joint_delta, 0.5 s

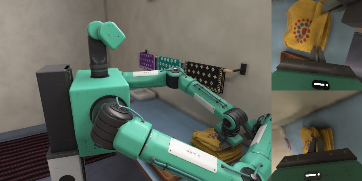R joints 65 27 -58 68 -83 75 20, 730 -97 113, 1 67 -74, 19 -73 -66, 7. L joints 95 -12 -108 66 87 -95 89, 603 -116 108, 18 39 -90, 23 -91 -35, 8. Torso joints 606. Base. Camera 45 -747 637, 20 93 -31, 98 -22 -3

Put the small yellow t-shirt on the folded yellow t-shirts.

R483498504488508489478499 L483485487478491498489499 B500500500
